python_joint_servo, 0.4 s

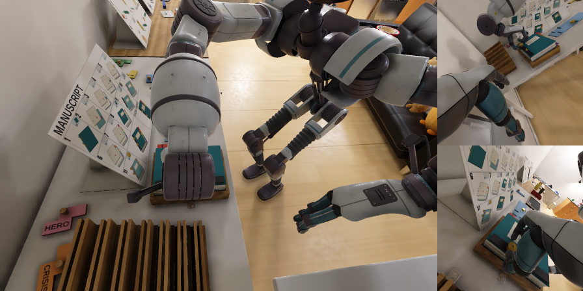R joints 140 -12 -111 60 -72 115 -10, 740 182 83, -1 -3 -100, -25 -97 3, 17, tips 24 32 133, 25 85 135, 9 54 93. L joints 96 116 -57 132 107 -49 -5, 475 479 157, 0 0 -100, -92 39 0, 119, tips 22 14 152, 30 -130 154, 6 -130 154. Torso joints 284. Base. Camera 820 481 614, -37 -52 -77, -86 50 8
right.servo_j([2.436, -0.210, -1.938, 1.044, -1.253, 2.016, -0.169])
right.gripper.move(0.017)
right.move_thumb(0.024, 0.032, 0.133)
right.move_index(0.025, 0.085, 0.135)
right.move_middle(0.009, 0.054, 0.093)
left.servo_j([1.680, 2.031, -0.987, 2.303, 1.864, -0.857, -0.092])
left.gripper.move(0.119)
left.move_thumb(0.022, 0.014, 0.152)
left.move_index(0.030, -0.130, 0.154)
left.move_middle(0.006, -0.130, 0.154)
torso.move(0.284)
base.move(0.000, 0.000, 0.000)

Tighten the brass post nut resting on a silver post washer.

right.servo_j([2.407, -0.039, -1.790, 1.458, -1.796, 1.878, -0.757])
right.gripper.move(0.016)
left.servo_j([1.673, 2.034, -0.979, 2.303, 1.868, -0.855, -0.093])
torso.move(0.282)
